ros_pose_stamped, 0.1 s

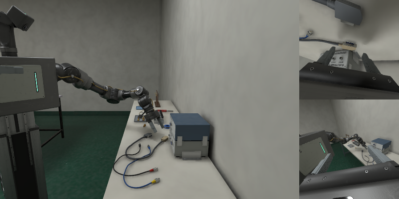R 426 -66 469, -34 94 -7, 94 35 5, 110. L 431 677 69, 56 8 -82, -15 99 0, 83. Camera 1137 -153 493, -68 71 -20, 72 69 1
right_pose: {position: {x: 0.4260, y: -0.0662, z: 0.4688}, orientation: {x: -0.404, y: -0.610, z: -0.404, w: 0.550}}
right_gripper: {position: 0.1100}
left_pose: {position: {x: 0.4307, y: 0.6766, z: 0.0694}, orientation: {x: -0.070, y: 0.952, z: 0.021, w: 0.298}}
left_gripper: {position: 0.0830}

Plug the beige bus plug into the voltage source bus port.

right_pose: {position: {x: 0.4258, y: -0.0663, z: 0.4689}, orientation: {x: -0.404, y: -0.610, z: -0.404, w: 0.550}}
left_pose: {position: {x: 0.4394, y: 0.6786, z: 0.0572}, orientation: {x: -0.074, y: 0.952, z: 0.023, w: 0.298}}
